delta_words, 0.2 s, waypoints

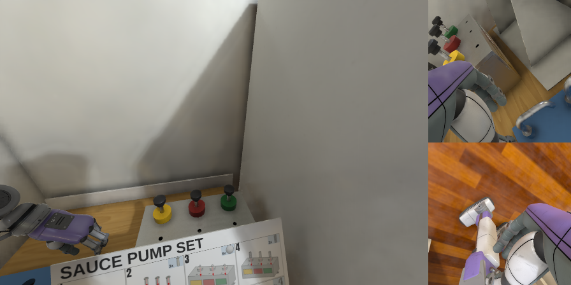R 187 859 -250, -28 50 82, -23 79 -57, 30, tips 15 25 124, 21 69 125, 4 69 126, -12 70 122. L -347 436 219, -2 99 11, -99 0 -15, 43, tips 15 -17 124, 24 -76 126, 7 -76 125, -10 -40 66. Base. Camera 1330, 0 45 89, 100 0 0

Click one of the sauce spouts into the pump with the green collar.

R right 0 open 1t500500500i500500500r500500500 L down 13 close 7t500496500i500506500m500505500r500500500
